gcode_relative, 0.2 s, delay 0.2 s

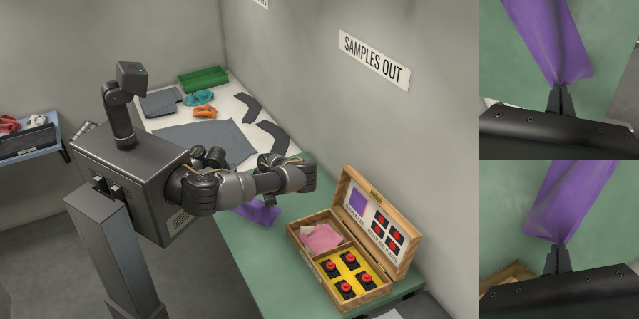R 545 -138 82, 26 9 -96, 68 69 25, 2. L 537 70 82, 26 -9 -96, -73 63 -26, 2. Base. Camera -519 -956 1376, 58 53 -61, 61 -78 -9

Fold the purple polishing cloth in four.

T1 G91 G1 X6.9 Y0.6 Z-7.3 A-0.1 B2.0 C-0.4 S0.0
T2 G91 G1 X6.7 Y0.7 Z-7.2 A0.4 B1.7 C0.0 S0.0
